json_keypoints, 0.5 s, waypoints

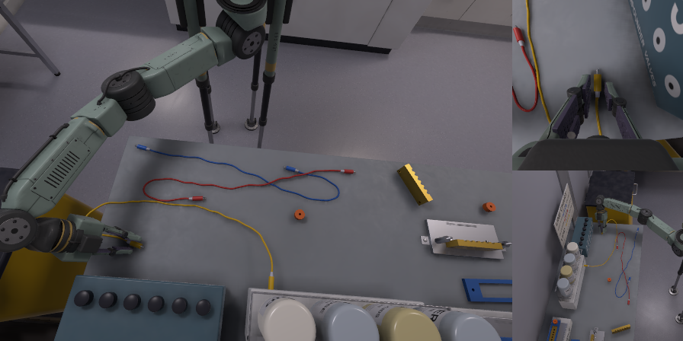R 756 -346 24, 3 48 -88, 87 -44 -21, 22. Base. Camera 887 -87 697, -39 12 -91, 14 99 7
{"arm": {"points": [752.8, -402.6, 129.5, 737.6, -336.3, 28.4, 774.7, -354.9, 19.5]}, "base": [0.0, 0.0, 0.000]}

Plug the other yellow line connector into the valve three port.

{"arm": {"points": [752.9, -402.5, 127.3, 747.2, -340.9, 23.9, 764.9, -349.8, 19.7]}, "base": [-0.2, 0.0, 0.000]}
